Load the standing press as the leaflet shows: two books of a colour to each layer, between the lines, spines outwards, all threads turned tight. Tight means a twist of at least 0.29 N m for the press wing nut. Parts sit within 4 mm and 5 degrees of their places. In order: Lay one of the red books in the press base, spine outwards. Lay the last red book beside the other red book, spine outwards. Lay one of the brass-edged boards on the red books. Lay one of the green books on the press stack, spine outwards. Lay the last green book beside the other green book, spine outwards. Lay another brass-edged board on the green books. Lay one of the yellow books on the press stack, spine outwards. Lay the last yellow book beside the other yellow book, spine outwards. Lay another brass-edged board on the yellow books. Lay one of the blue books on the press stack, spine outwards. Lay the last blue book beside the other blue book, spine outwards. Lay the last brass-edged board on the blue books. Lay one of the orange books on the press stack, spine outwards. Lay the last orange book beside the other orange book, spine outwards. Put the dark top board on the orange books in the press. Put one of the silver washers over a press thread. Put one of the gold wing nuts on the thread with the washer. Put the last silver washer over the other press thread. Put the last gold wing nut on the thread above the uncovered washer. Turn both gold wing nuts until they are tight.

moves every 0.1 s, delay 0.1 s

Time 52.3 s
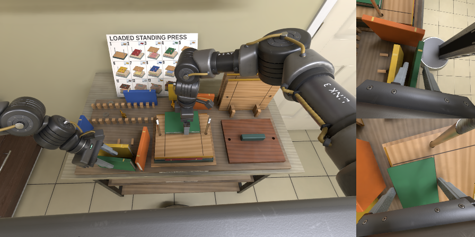C557 R509661349500600500504500400110e561566333 L443655302547588495491500400038e358569281

R502482500 L500500500
R503473501500500501500
R508463505500500502500e515467503 L500498500
R515455510500501504500e525458502 L500494500
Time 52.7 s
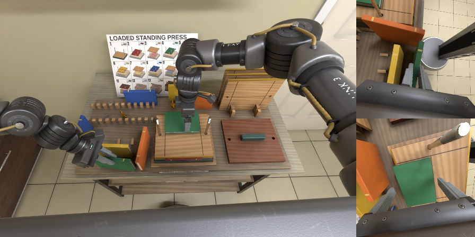C557 R510650350499600500504500400110e564557334 L442655302547588495490500400014e358569281

R525453516500501507460e540460499 L501487500
R534455520500501510460e555469495 L501478499
R542459523500501512460 L501469500
R547463524500501512500 L501462500
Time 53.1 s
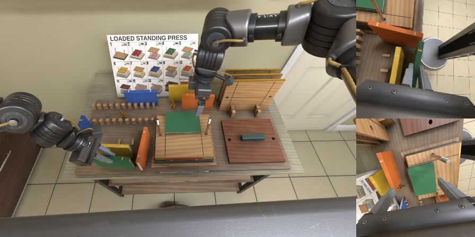C557 R521634356488599500503501400103e578547334 L443649302547588495491500400014e358568280

R552469523500501512460 L501458500
R554474523500500513460 L501455500
R557480522500499513460 L502458500501501499500
R558485521500499512460 L506463500503502497500
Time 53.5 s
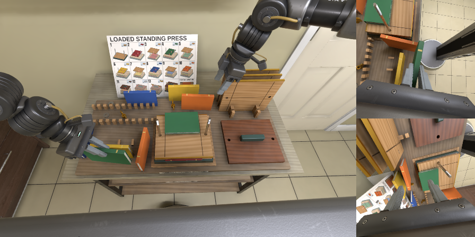C557 R545621367469595500502501400048e609542324 L443630302547588496490501400014e355556279

R559491520500499511471 L511471499506504494500
R560496518500499510500 L516479498510506490500
R554501514499499507500 L521488497513509486500
R543505510499499505500e507501495 L526494496516510483500
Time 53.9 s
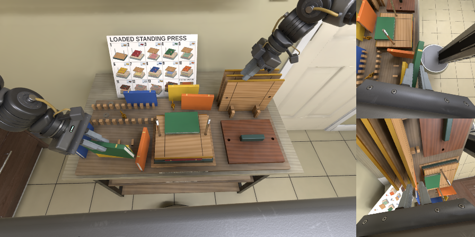C557 R568619375456590499504501400019e620543318 L449621301558581503483515403014e352555275

R529506507e503499498 L528498495518511481500
R516505504500500501500 L528499495519511481500e494523482
R507503502 L529499496519509481500e496523485
L529499496520505482500
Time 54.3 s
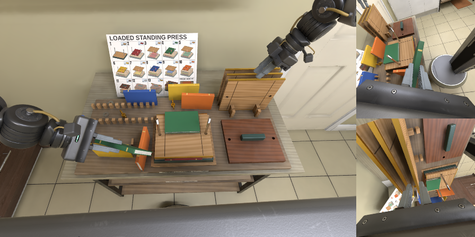C557 R577620377453588498504500400019e621542317 L461619300578562511477545414014e351563268

L528501498520500483500
L527501499521494484500
L526501500521489485500
L525502501520486486500
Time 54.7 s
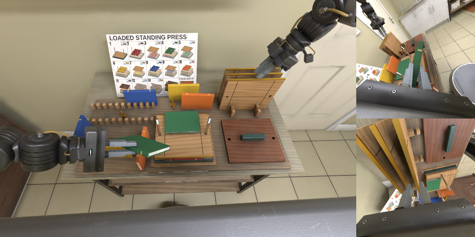C557 R577620377453588498504500400019e620542317 L471619299587541527490569428014e351574264

L527505501520484487500
L531510501521483490500
L534517502521482494500
L537525503520481499500e563582469
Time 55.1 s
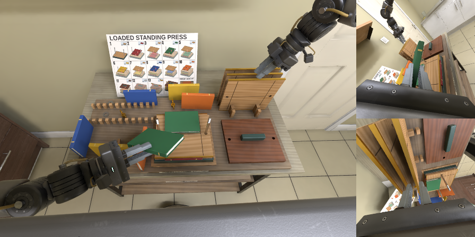C557 R577620377453588498504500400019e621542317 L483622300583515554516586451014e360600257

L539533503519480504500e572575465
L539539504517480509500e577563464
L536544505516480513500e576551465
L532545507514481515500
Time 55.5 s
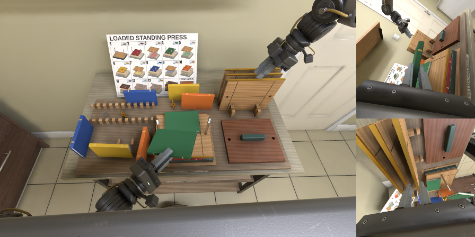C557 R577620377453588498504500400019e620542317 L498636303565504576518596480014e387630244

L526542506512484514500
L521535505509487511500
L514526503506491508500
L508516501503495505500
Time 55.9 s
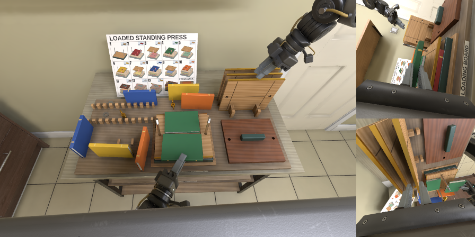C557 R577620377453588498504500400019e620542317 L508652306545500589502600498014e417643233

L503508500502498502500
hold
L500501500
L500500500
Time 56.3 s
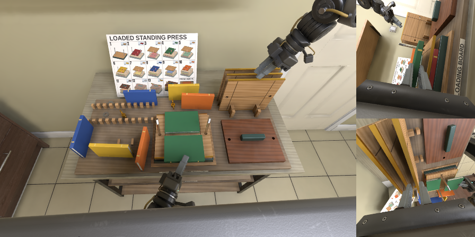C557 R577620377453588498504500400019e620542317 L509655306544500590500600500014e419643232

hold
R500501500
R500505500 L500502500
R500511500 L500506500
R500520499 L500511500500500500500
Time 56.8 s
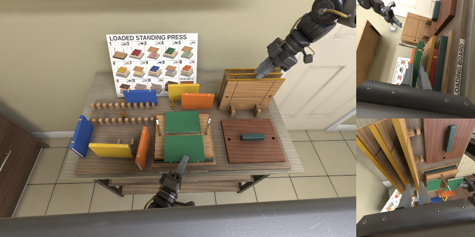C557 R577621377453588498504500400019e620543318 L509655306544500590500600500014e419643232

R501527499 L500515500
R501524500 L500513499499499500500
R501517500500501500481 L500509499499499500510
R500509500 L500505499
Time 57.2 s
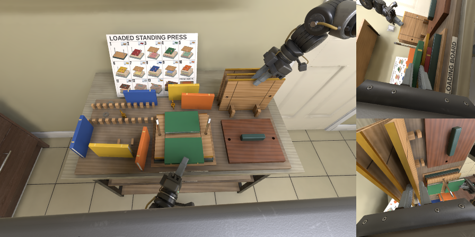C557 R577630377453588498504500400019e620548318 L509660306543500590500600499014e420644231

hold
hold
R500501500 L500501501
hold
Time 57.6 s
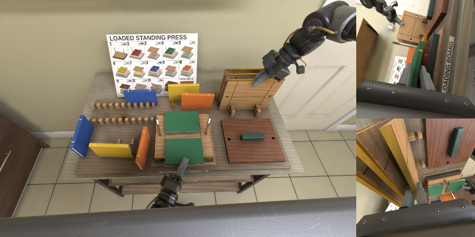C557 R577632377453588498504500400008e620549319 L509661306543501590500600499024e421644231

R500501500500500500500 L500500499
L500500493
R500500500 L500500488
R500497500 L501498485501500500500
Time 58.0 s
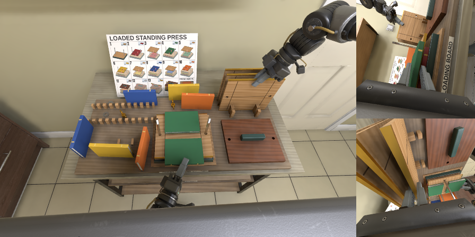C557 R577632377453588498504500400008e620549318 L509662304543501590500600499024e421644230

R500492500 L501495486
R499481500 L501490490501500500500e497499498
R499472499 L500487496
R499465495 L499490504
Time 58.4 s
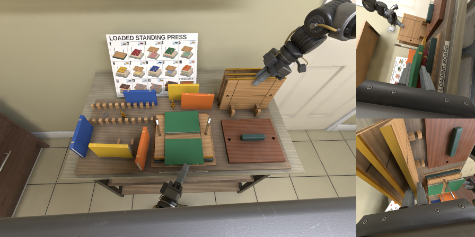C557 R577629376453588498504500400008e620548318 L509660299543500590500600500024e421643227

R500463490 L499496510
R501468484 L500498514
R501476481 L500499516
R500485484 L500500514
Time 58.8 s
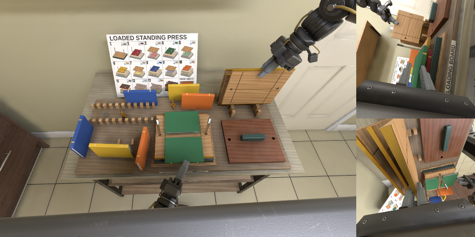C557 R578614372453588499503500400008e626540313 L509657304543500590500600500024e420643231

R499492488 L499500510
R499497493 L499500505
L499500501
L500500494
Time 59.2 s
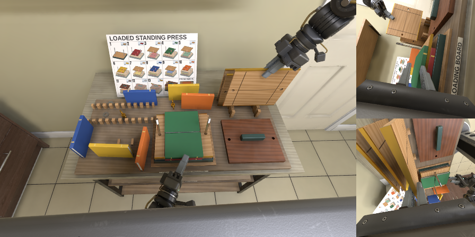C557 R577612368453588498504500400008e629539310 L509657307543500590500600500024e420643233

L500500489
L500500490
hold
hold
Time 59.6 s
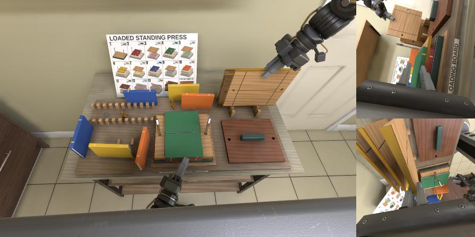C557 R577612368453588498504500400008e629539310 L509657304543500590500600500024e420643231

hold
R498499498502500500500 L497499498499501500500
R496500494504500500500 L493497497497503499500
R493501488507500501500 L485495495494505498500
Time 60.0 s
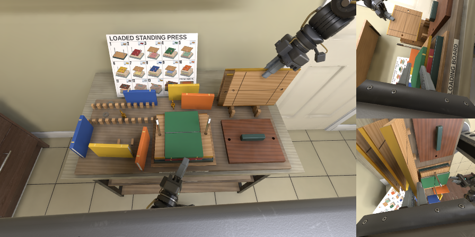C557 R577612368453588500504502400008e631540308 L508657303544501590500600499024e418643230

R489501483510500503500 L476493495490508496540
R485502478514500504500e529510469 L469491495485512495540e439479519
R482503474517501504500 L465488496482515495540
R481504473518501504500 L468487498480517495540
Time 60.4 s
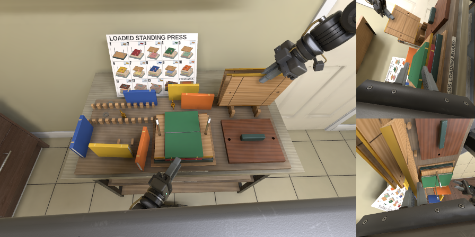C557 R572613361450585515503519402008e642544297 L498654302556512582505598482048e395635237

R480504473518500505500 L473486500479519495540
R480505474518499505500 L480486502479520496540
R481506475518499505500 L484486503479520497526
R481507477518499505500 L485485504479519498500
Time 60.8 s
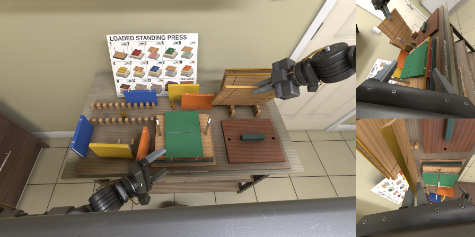C557 R564616350445576536500543410008e650551285 L488648302575529559502589454105e372616254

R481508478519498505500 L484484505478518499500
R480508478519498505500 L483484508478513502500
R480508478519499504500 L481484512478508505500
R478507479519499504500 L480482516478501510500e491450537
